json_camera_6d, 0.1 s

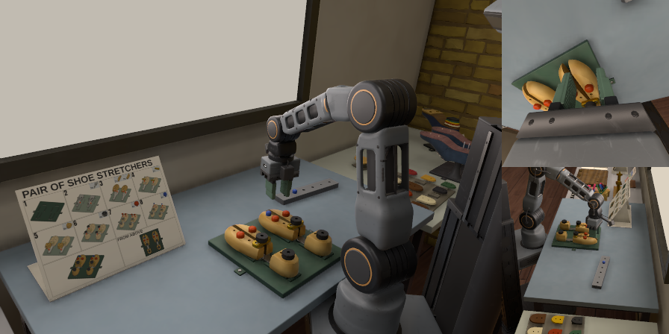R 76 70 1121, -5 92 40, 90 -13 42, 36. Base. Camera 600, 5 -92 -40
{"arm": {"position": [0.076, 0.070, 1.121], "rotation": [-0.442, -0.380, 0.813, 0.896, -0.132, 0.425], "gripper": 0.036}, "base": [0.000, 0.000, 0.000]}

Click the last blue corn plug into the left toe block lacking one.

{"arm": {"position": [0.101, 0.050, 1.171], "rotation": [-0.310, -0.394, 0.865, 0.949, -0.077, 0.305], "gripper": 0.036}, "base": [0.000, 0.000, -0.001]}
